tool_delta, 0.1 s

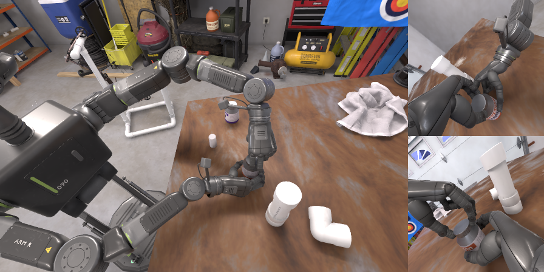R 93 600 327, 54 37 76, 81 0 -58, 54, tips 17 10 125, 23 80 125, 6 79 125, -10 43 56, -22 42 51. L 97 548 329, 0 100 -1, 2 1 100, 36, tips 20 -18 124, 24 -70 125, 5 -68 125, -10 -43 56, -22 -42 51. Camera 1590, -9 77 63, 99 12 0

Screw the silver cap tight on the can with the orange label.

R500499501501500499502t500500500i500502500m500502500r500500500l500500500 L502499500499500495502t499501500i499499500m500499500r500501500l501500500
